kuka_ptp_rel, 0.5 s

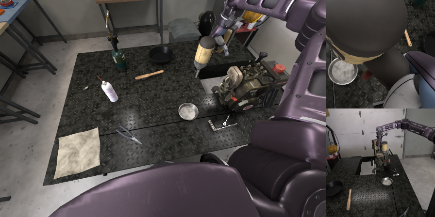R joints 117 47 -130 66 -60 76 148, 529 -340 468, -40 -32 -86, 63 59 -51, 52, tips 13 -10 103, 18 86 105, 4 23 63, -8 22 63, -15 27 69. Torso joints 930. Base. Head -12 60. Camera 120 -14 808, 48 -10 -87, -21 -98 0

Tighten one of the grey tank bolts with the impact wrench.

PTP_REL {A1 -0.08, A2 -0.13, A3 0.02, A4 -0.13, A5 0.04, A6 0.01, A7 0.00}
GRIP(51.6)
SET_base({forward -7.1, left -54.2, turn_left 1.60})
